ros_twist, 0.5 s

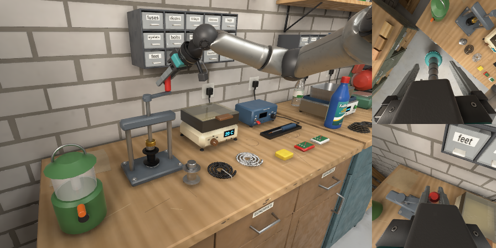R 527 -455 307, 69 -33 -64, -43 -90 0, 22. L 399 -44 524, 0 0 -100, 0 -100 0, 80. Camera 265 253 461, 23 -89 -39, -97 -24 0

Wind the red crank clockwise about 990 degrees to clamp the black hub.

right_twist: {linear: {x: -0.095, y: 0.167, z: 0.000}, angular: {x: 0.00, y: 0.00, z: 0.00}}
right_gripper: {position: 0.010}
left_twist: {linear: {x: 0.000, y: 0.000, z: 0.000}, angular: {x: 0.00, y: 0.00, z: 0.00}}
left_gripper: {position: 0.080}
